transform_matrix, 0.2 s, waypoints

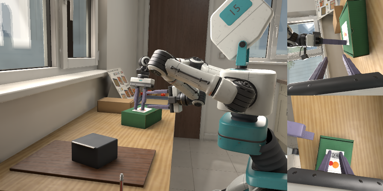R 583 -12 874, -1 21 -98, 100 2 0, 32. L 495 41 939, 99 -3 -14, -14 1 -99, 60. Base. Camera -40 1168 1163, 45 -88 -16, -89 -46 3
right matrix: -0.018 1.000 -0.005 0.583 0.978 0.019 0.209 -0.012 0.209 -0.001 -0.978 0.874; gripper: 0.032
left matrix: -0.028 -0.137 0.990 0.495 -1.000 0.006 -0.028 0.041 -0.002 -0.991 -0.137 0.939; gripper: 0.060
base: 0.000 0.000 0.000

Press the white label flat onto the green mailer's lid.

right matrix: -0.018 1.000 -0.002 0.583 0.978 0.018 0.207 -0.012 0.207 0.002 -0.978 0.865
left matrix: -0.036 -0.136 0.990 0.495 -0.999 0.004 -0.036 0.041 0.001 -0.991 -0.136 0.938
base: -0.001 0.000 0.000
